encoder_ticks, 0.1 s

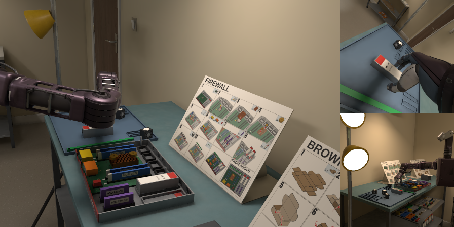R joints 71 59 -74 113 87 -57 -13, 466 -138 84, 2 -2 -100, 46 89 0, 48, tips 13 9 105, 20 70 106, 5 70 106, -8 34 55, -18 33 50. Torso joints 645. Base. Camera -286 -1088 554, 73 59 -34, 64 -77 4
2851,2721,1209,3329,3037,1400,1897,48,13,9,105,20,70,106,5,70,106,-8,34,55,-18,33,50,645,0,0,2048

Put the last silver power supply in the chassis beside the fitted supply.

2839,2660,1199,3299,3007,1406,1932,48,13,9,105,20,70,105,5,71,106,-8,34,55,-17,33,50,645,0,0,2048
